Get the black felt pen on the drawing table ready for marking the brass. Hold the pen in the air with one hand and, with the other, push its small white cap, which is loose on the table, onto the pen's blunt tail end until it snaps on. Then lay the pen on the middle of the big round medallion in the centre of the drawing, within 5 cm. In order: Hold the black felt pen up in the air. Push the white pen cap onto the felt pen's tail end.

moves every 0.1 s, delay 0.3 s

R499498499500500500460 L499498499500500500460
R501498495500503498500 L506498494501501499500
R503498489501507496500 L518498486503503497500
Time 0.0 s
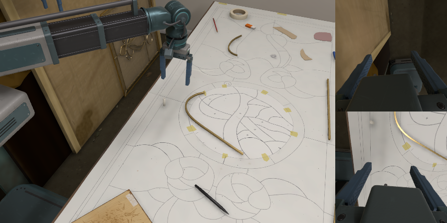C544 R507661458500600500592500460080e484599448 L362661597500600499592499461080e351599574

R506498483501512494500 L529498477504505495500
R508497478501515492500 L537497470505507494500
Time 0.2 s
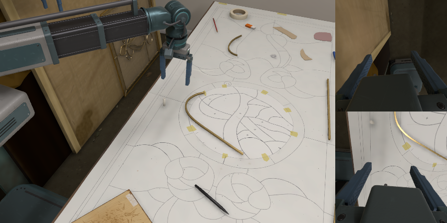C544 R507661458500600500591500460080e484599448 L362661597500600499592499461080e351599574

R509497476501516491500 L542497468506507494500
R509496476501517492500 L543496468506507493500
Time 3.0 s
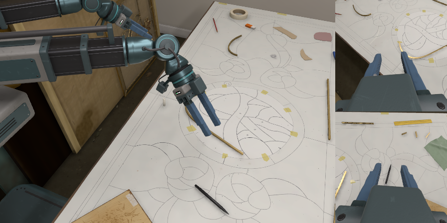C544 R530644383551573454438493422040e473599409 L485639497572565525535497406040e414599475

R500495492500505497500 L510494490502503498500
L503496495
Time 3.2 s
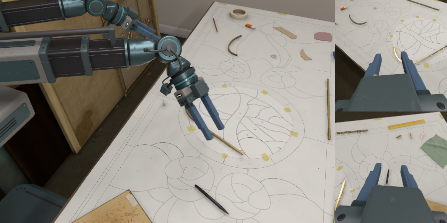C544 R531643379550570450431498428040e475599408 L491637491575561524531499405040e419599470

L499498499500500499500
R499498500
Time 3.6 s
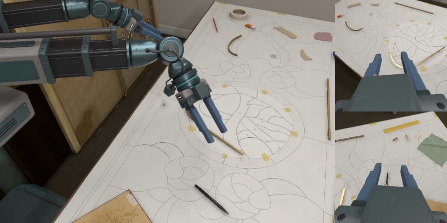C544 R532642376549569447427500432040e476598407 L495636488577559523528500404040e422598467

R499503500 L499503500
R499507500e501509500 L499508500e501509500
R499511500e501513500 L499512500e501513500
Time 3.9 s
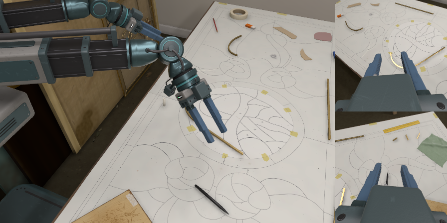C544 R532642376549569447427500432040e476598407 L495636488577559523529500404040e422598467

R499516500e501518500 L498516499e500518500
R499520499e501521499 L498520499e501521500
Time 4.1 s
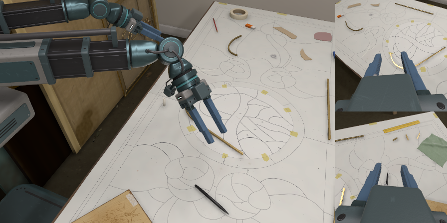C544 R532643376549569447427500432040e476599407 L495637488578559523529500404040e422599467

R499524499e502522498 L499524500e502522500
R498527500e503522498 L499527500e504522501
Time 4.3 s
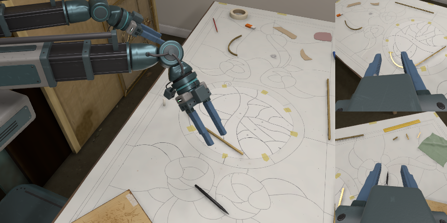C544 R532646376549569447427500432040e476602407 L495639488577559523529500404040e422602467

R498526500e502522498 L499527500e503522501
R499525500e502522499 L499525500e502522500
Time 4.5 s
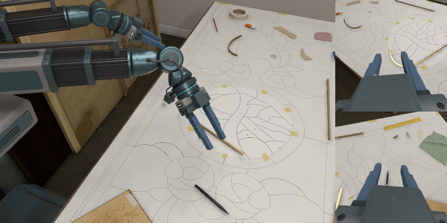C544 R532650376549569447427500432040e476607407 L495644488577559523529500404040e422607467

R499524500e502522499 L499523500e501522500
R499525500e502522499 L498524500e501522500
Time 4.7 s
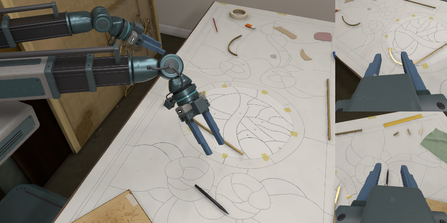C544 R532656376549570448427500432040e476612406 L495650488577560523529500404040e422612467

R499524500e501522499 L498524500e501522500
R499524499e501522499 L499524499e501522500
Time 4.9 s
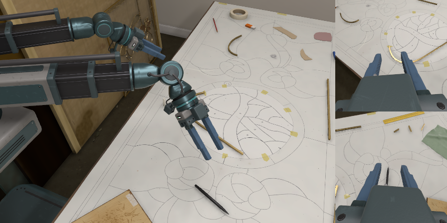C544 R532661376549570448427500432040e476617406 L495655488576560523529500404040e423617467

R499524499e501522499 L499524499e502522500
R499524500e501522500 L499524500e501522500
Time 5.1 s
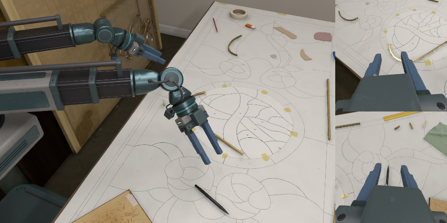C544 R532666376548570448427500432040e476622406 L495660488576560523529500404040e423622467

R499524500e501522500 L499524500e501522500
R499523500e501522500 L499524500e501522500
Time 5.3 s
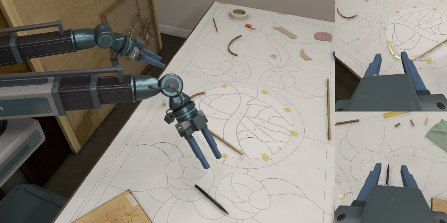C544 R532671376548570448427500432040e476627406 L495665488576560523529500404040e423627467

R499523500e501522500 L499523499e501522500
R499523500e501522500 L499523500e500522500
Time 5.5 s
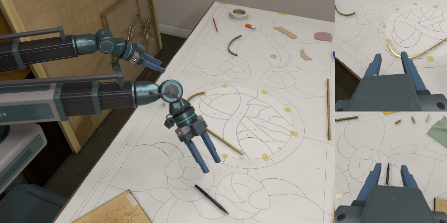C544 R532677376548570448427500432040e477634406 L495671488576560523529500404040e423634467

R499524500e501522499 L499524500e501522500
R499525500e501522499 L499525500e501522500
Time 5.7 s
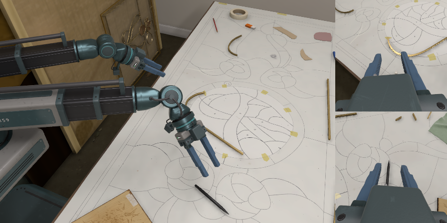C544 R532682376549570448427500432040e476639406 L495676488576560523529500404040e423639467

R498525500e501522499 L499525500e501522500
R499523500e501522500 L499523500e500522500
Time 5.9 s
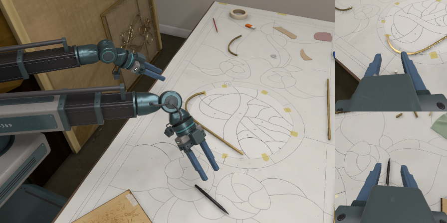C544 R532687376549570448427500432040e476644406 L495681488576560523529500404040e423644467

R499523500e501522500 L498523500e500522500
R499524500e501522499 L499524499e500522500
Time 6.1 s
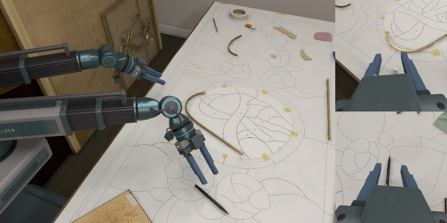C544 R532691376548570448427500432040e477647406 L495685488576561523529500404040e423647467

R499523500e501522499 L499523499e501522500
R499522499e500522500 L499521500e500522500
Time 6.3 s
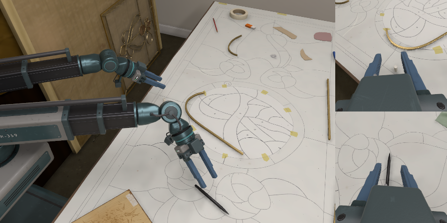C544 R532696376549570448427500432040e476652406 L495690488576560523529500404040e423652467

R499518500e499522501 L499518500e498522499
R499513500e499517501 L499513500e499517499
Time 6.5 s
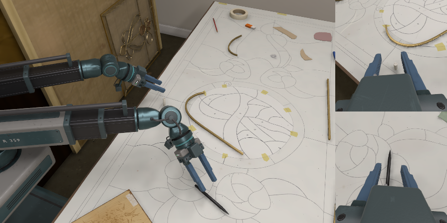C544 R532701376549570448427500432040e476657406 L495695488576560523529500404040e423657467

R499506500e500509500 L499507500e500509500
hold
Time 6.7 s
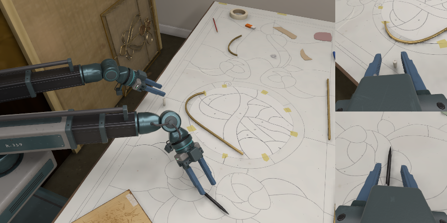C544 R532706376549570448427500432040e476662406 L495700488577560523529500404040e422662467

R499498500
R499498500
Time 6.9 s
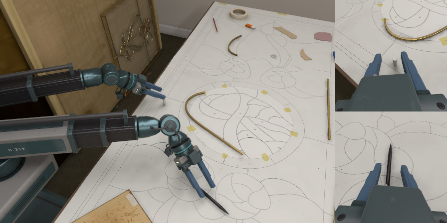C544 R532710376549569447427500432040e476666407 L495703488577559523529500404040e422666467

hold
hold
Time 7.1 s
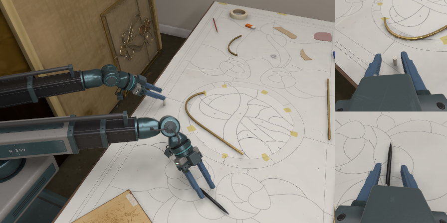C544 R532710376550569447427500432040e476667407 L495704488577559523529500404040e422667467

R499499500
R499501501501500501500
R499503501502500502500
R500504502503500502500
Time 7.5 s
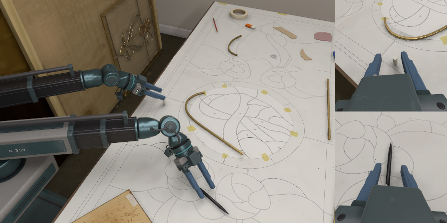C544 R532710376549569447427500432040e476667407 L495704488577559523529500404040e422667467

R500504502503500502488
R499503501502500502500
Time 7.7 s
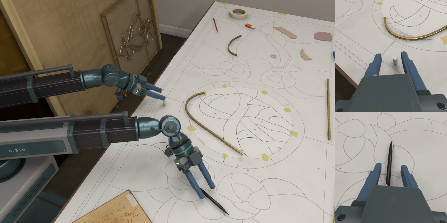C544 R532711376548570448427500432040e477667406 L495704488577559523529500404040e422667467

R499503501502500503500
R499504500503500503500
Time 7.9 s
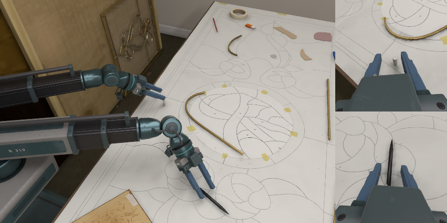C544 R532712377547572449427500432040e477667406 L495704488577559523529500404040e422667467

R499504500503500502500
R499503500503500502500
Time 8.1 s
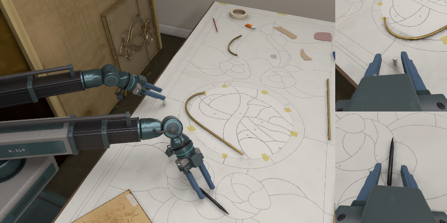C544 R532713377546574451427500432033e478667406 L495704488577559523529500404040e422667467

R499503500502500502500
R499502500502500502500
